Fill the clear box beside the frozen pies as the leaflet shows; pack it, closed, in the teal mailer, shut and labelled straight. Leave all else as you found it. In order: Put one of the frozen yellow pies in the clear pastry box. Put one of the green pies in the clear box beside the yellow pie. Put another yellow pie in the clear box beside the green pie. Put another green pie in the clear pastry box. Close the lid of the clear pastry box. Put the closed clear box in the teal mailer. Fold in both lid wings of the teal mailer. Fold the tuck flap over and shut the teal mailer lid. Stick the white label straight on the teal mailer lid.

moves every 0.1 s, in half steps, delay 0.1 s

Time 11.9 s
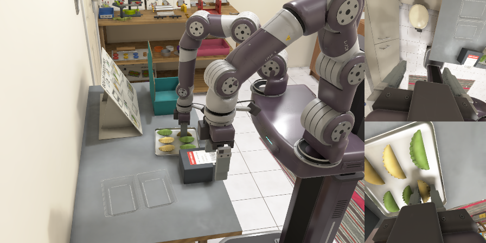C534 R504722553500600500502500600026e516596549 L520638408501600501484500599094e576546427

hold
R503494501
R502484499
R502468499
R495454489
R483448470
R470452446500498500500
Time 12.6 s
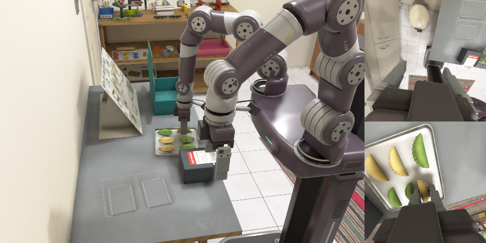C534 R503714552500600500502500600026e518588546 L520638408501600501484500599094e576546427

R457462419498496501500
R449474400498494501500
R446482392500490500500
R449486388497490499500
R454490385497490499500
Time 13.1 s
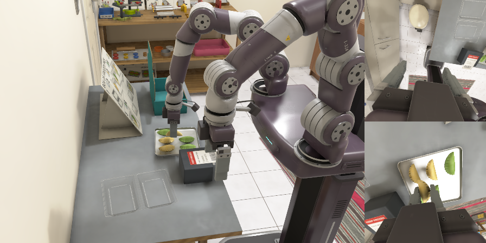C534 R490707528500600501496499600026e516584526 L520638407501600500484500599094e577546427

R461496382498488501500
R468500378498488501500
R475504378498488501500
R484510377497486499500
R493512376496486501500
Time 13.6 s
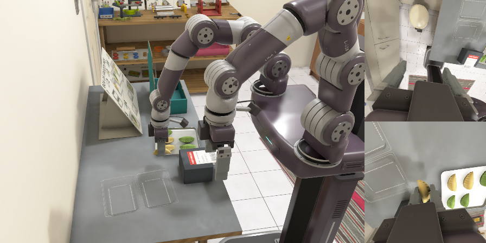C534 R480707496500600501486499599026e515591505 L520638407501600500484500599094e577546427

R500512376497488502500
R508512380498490501500
R514510386498490501500
R514508405496492501500
R512506435
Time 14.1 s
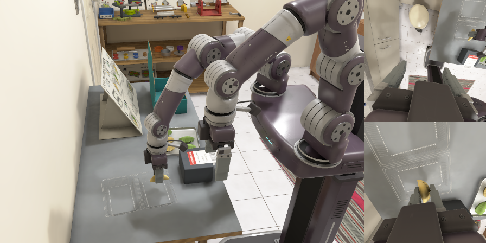C534 R481710464500600501475499597026e519599487 L520638407501600501484500599094e577546427

R508502464498498501500
R503500486
R501500497
hold
hold
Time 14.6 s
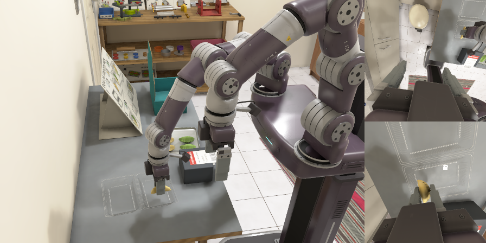C534 R482711457500600500474500597026e520601484 L520638407501600501484499599094e577546427

hold
hold
R501498504
hold
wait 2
R499508503
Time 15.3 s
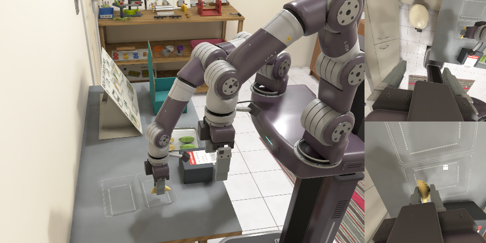C534 R482711458500600500474500597026e519601484 L520638407501600501484499599094e577546427

R497520502
R495530503
R494536502500498500500
R497534499
R502528499
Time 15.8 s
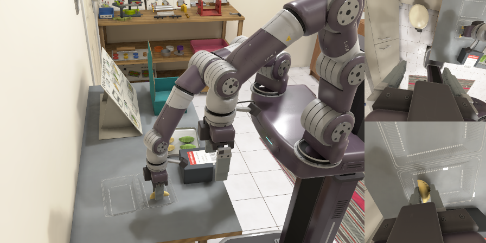C534 R480719458501600501473500596026e518609484 L520638407501600501484499599094e577546427

R502518499498500501500
R502510499
hold
hold
hold
R502498503500500500507
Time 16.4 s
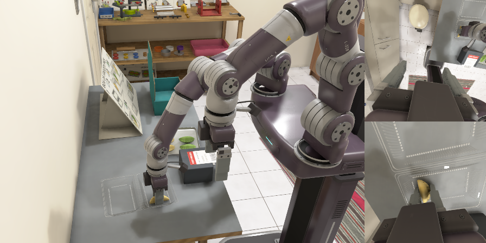C534 R480722457500600500473500596026e517612483 L520638407501600501484499599094e577546427

hold
hold
hold
hold
R501496502
R501490502
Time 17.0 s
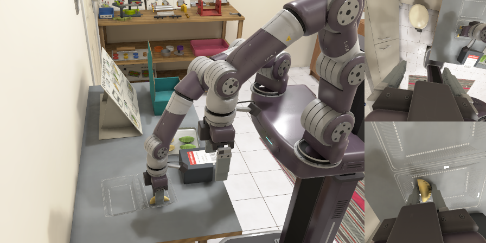C534 R480722457500600500473500596033e517612483 L520638407501600501484499599094e577546427

R503482501
R503470501
R502458503
R502454513500504500500
R502458532500512500500
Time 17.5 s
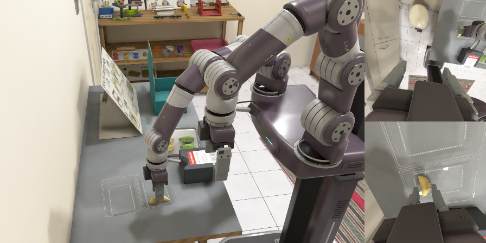C534 R480714458500600500474500597033e518604485 L520638407501600501484499599094e577546427

R501468557499530498500
R502482577499554498500
R501490590500576500500
R501496593500592500500
R502498592502598499500
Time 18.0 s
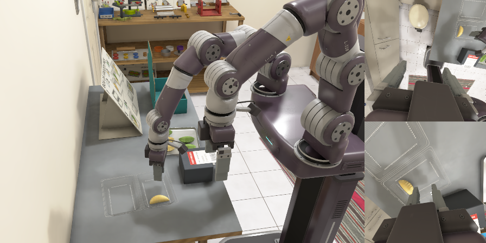C534 R481709478500600499530501595033e516594496 L520638407501600501484499599094e577546427

R502498592501600497500
R502498592500602500500
R502498592500602500500
R501498590500602500500
R502498592502602499500
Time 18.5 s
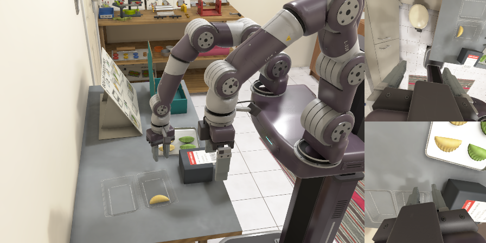C534 R481709502500600499595501530033e514590511 L520638407501600501484499599094e577546427

R501498590502600499500
R503498589500600500500
R501498590500602500500
R502498592500602500500
R502498592502600499500
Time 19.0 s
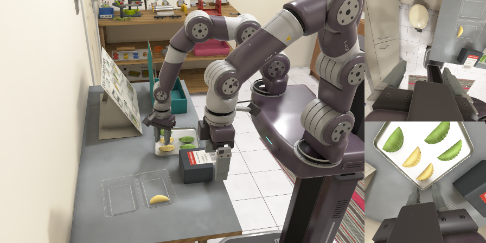C534 R482709527500600499579499438033e513589528 L520638407501600501484499599094e577546427

R501498590502600499500
R503498589503592501500
R504496590503580501500
R502496580501558502500
R500498559500534500500
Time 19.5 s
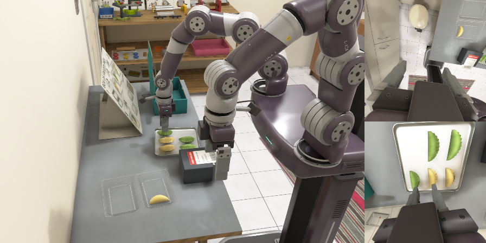C534 R482708550500600499512499401033e515589543 L520638408501600501484499599094e577546427

R501498535502514499500
R502498513503504501500
hold
hold
hold
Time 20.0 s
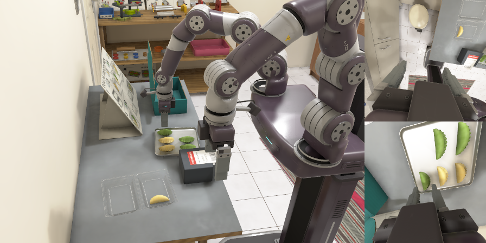C534 R482708555500600500505500400033e515589546 L520638407501600501484500599094e577546427

hold
hold
R502498499
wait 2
R503508498500500500506
R505516497
R507526496500502500500
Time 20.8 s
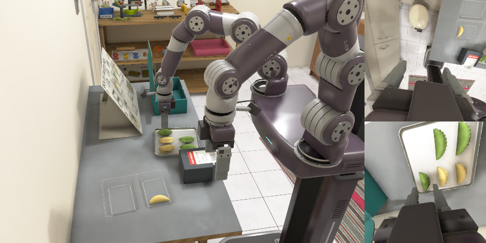C534 R483710554500600500505500400039e514591546 L520638407501600501484500599094e577546427

R507534496
R504532499
R504528499500500500500
R502526499
R500524500
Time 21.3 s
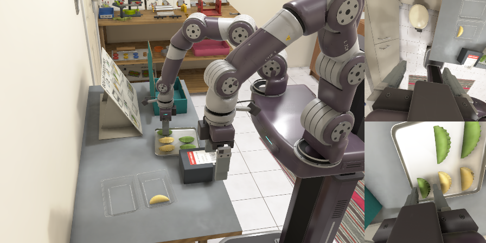C534 R483719554500600500504500400039e512598546 L520638408501600501484500599094e577546427

R502518499
R502510499
R503504501
hold
hold
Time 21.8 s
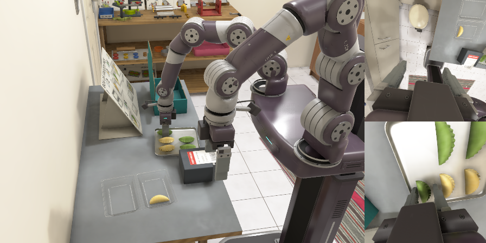C534 R483722554500600500504500400039e511601546 L520638407501600501484500599094e577546427

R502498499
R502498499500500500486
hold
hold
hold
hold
